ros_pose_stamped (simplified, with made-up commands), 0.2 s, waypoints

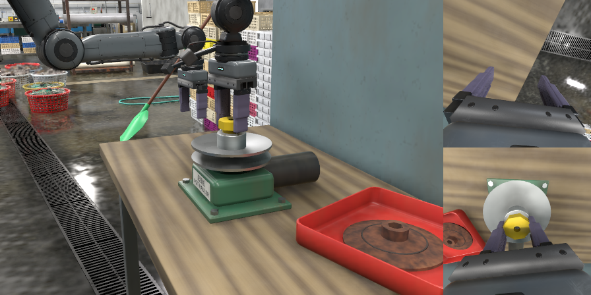R 394 -198 158, 0 0 -100, -5 100 0, 47. L 540 240 81, 0 0 -100, 0 100 0, 94. Camera -78 -931 380, 50 81 -30, 85 -52 0
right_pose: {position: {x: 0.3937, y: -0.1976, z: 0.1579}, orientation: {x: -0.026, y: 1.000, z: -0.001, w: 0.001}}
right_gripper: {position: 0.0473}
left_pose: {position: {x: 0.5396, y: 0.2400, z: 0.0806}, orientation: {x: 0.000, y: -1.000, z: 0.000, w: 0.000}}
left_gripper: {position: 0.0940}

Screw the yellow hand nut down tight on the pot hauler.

right_pose: {position: {x: 0.3940, y: -0.1974, z: 0.1588}, orientation: {x: 0.019, y: 1.000, z: -0.001, w: 0.001}}
right_gripper: {position: 0.0373}
